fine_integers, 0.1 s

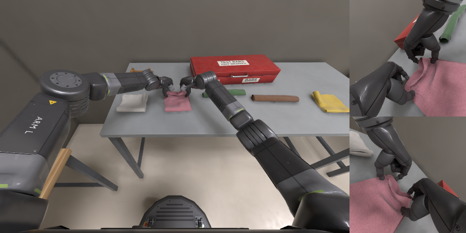R 693 -56 889, 19 10 -98, 86 47 21, 19, tips 15 23 124, 15 71 125, 7 44 74, -10 40 66, -21 39 59. L 692 36 889, 19 -10 -98, -87 45 -21, 20, tips 15 -23 124, 15 -71 125, 6 -44 74, -10 -40 66, -21 -39 59. Base. Head 0 49. Camera 86 0 1397, 64 0 -77, 0 -100 0
69338,-5580,88923,15419,25940,2773,1926,1467,2307,12431,1528,7092,12535,651,4374,7383,-988,4006,6571,-2132,3911,5932,69189,3589,88928,-15676,25815,-2729,2009,1492,-2262,12410,1528,-7144,12493,637,-4398,7431,-986,-4026,6592,-2137,-3889,5934,0,0,0,2,8490

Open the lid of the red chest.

69941,-5606,89023,15534,25590,3290,2426,1568,1937,12431,1524,7441,12533,644,4371,7322,-995,4024,6501,-2069,3938,5852,69874,3638,89066,-15653,25539,-3212,2433,1494,-1961,12410,1510,-7430,12492,633,-4334,7380,-996,-4028,6525,-2096,-3888,5904,-17,-17,-1,4,8486
